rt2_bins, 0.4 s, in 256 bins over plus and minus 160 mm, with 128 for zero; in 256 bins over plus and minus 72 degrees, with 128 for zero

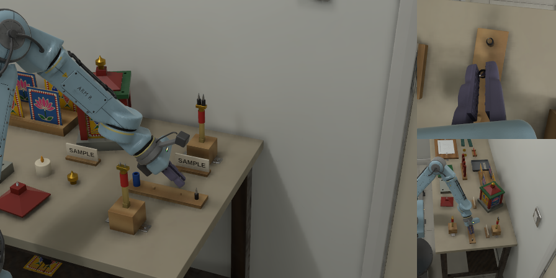R 514 -216 54, 19 -62 -76, -95 -32 2, 9. Camera -615 -755 917, 79 33 -52, 37 -93 -1

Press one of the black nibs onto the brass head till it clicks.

0 109 140 190 128 128 137 255
